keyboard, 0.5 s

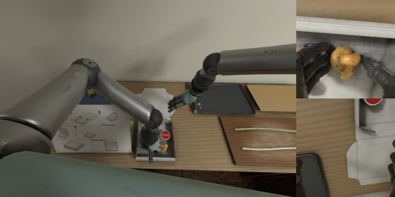R 197 587 352, -10 99 1, -99 -10 3, 126, tips 0 -82 141, 23 81 143, 0 81 143, -23 81 143. L 7 727 180, 0 100 1, -100 0 2, 54, tips 0 37 145, 23 -36 147, 0 -35 147, -23 -35 147. Base. Head 9 54. Camera 749, 0 82 58, 100 0 0

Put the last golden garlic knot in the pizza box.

L> a1 r64 w10
